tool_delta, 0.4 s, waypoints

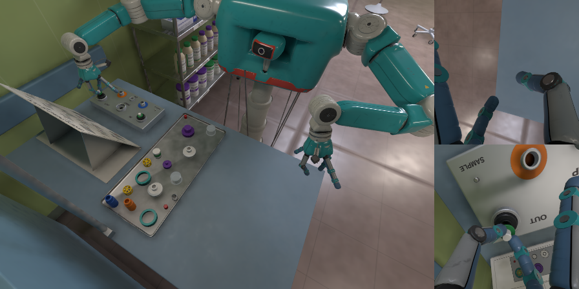R -527 639 769, 0 100 -1, -11 -1 -99, 8, tips 0 -9 124, 86 0 116, 0 12 124, -90 0 114. L 339 585 334, 16 92 -36, -95 4 -32, 36, tips 0 25 124, 96 0 108, 0 -24 123, -96 0 108. Base. Camera 1578, 3 81 59, 100 -3 0

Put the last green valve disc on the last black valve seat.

R499499508500500500492t500504498i503500498m500494498r500500500 L500500500500501500501i499500500m500499500r500500500 B500500500
